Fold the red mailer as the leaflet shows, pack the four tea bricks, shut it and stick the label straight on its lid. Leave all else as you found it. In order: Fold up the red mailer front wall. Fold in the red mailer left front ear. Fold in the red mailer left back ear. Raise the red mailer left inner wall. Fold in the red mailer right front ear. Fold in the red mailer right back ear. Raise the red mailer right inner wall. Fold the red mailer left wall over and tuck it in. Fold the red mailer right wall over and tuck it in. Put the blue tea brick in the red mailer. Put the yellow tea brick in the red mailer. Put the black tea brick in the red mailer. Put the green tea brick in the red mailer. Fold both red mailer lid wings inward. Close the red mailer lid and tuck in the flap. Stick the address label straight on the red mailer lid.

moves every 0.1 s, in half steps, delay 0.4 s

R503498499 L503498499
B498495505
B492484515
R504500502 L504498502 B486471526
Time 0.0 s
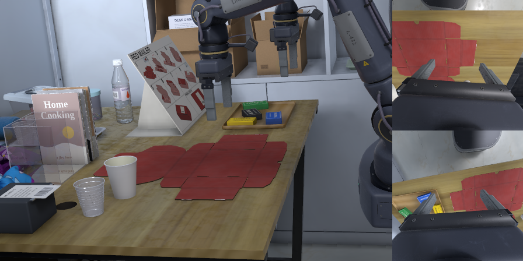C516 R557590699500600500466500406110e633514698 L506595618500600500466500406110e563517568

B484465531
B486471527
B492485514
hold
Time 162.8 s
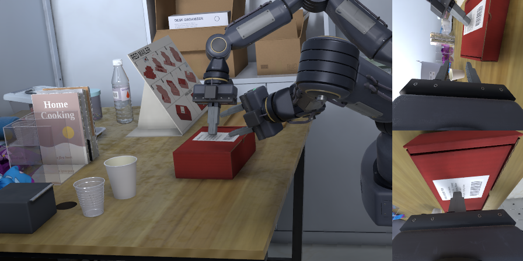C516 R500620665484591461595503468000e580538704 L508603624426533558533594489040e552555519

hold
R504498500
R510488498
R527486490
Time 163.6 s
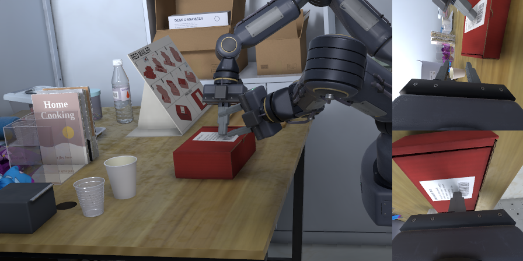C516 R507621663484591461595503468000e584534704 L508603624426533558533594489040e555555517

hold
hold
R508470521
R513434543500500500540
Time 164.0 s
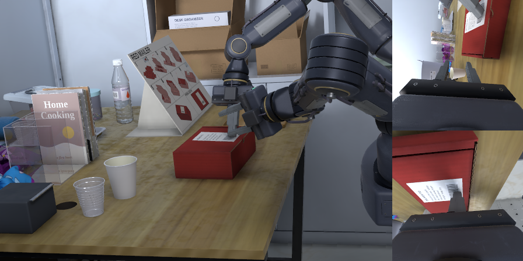C516 R512622661484591461595503468000e587531705 L508603624426533558532594489040e555554517

R520422567
R526434587
R528444597
R527448594
R526446596
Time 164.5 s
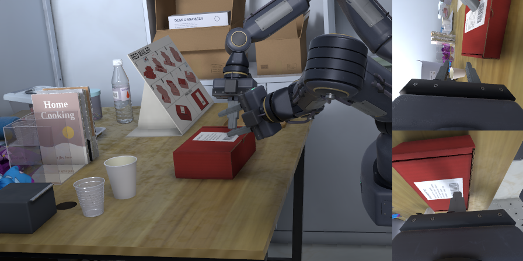C516 R513616665484591461595503468000e592529706 L508603624426533558533594489040e555554517

R527448590
R517470554
R507490519
hold
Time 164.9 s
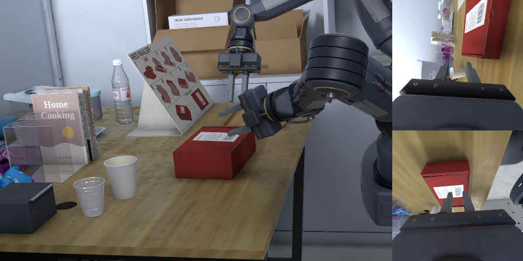C516 R518603685483591461595503468031e603526711 L508603624426533558533594489040e555554517

hold
hold
hold
hold
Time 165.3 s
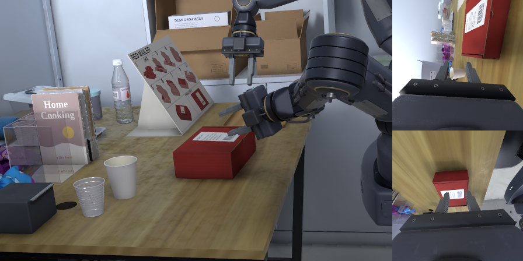C516 R522596698484590461595503468040e608525713 L508603624426533558533594489040e555554517

hold
hold
hold
hold
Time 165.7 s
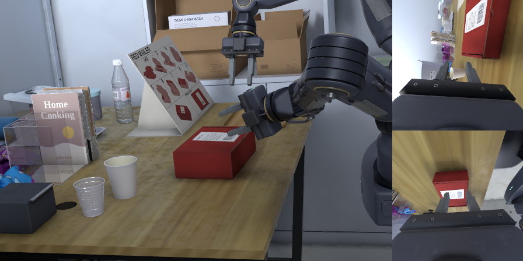C516 R522596697484591461595503468040e608525713 L508603624426533558533594489040e555554517

hold
hold
hold
hold
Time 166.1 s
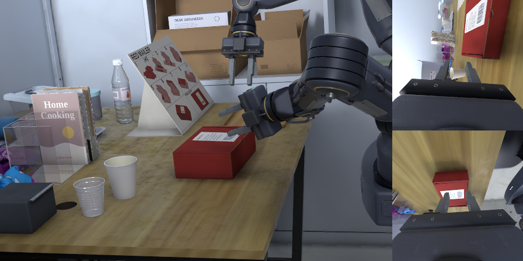C516 R522596697484591461595503468040e608525713 L508603624426533558533594489040e555554517

done
